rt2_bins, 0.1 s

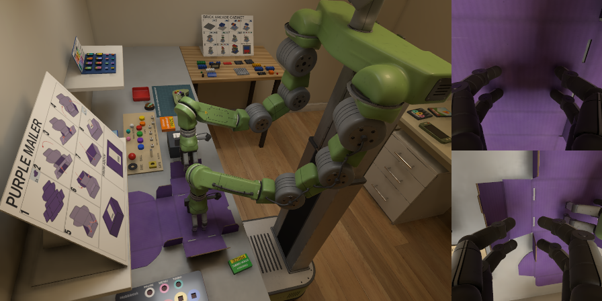R 470 -124 921, -1 15 -99, -5 99 15, 30, tips 18 -23 146, 18 23 147, -18 23 146, -18 -23 146. L 467 57 797, 1 0 -100, -4 100 0, 72, tips 20 46 147, 18 -42 146, -18 -43 147, -18 44 147. Base. Camera 607 677 1767, -25 -69 -68, -96 24 11

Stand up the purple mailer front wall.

0 113 132 123 121 127 129 195 128 128 128 128 128 128 128 128 128 128 128 128 128 128 128 128 128 128 105 128 128 128 128 128 128 128 128 128 128 128 128 128 128 128
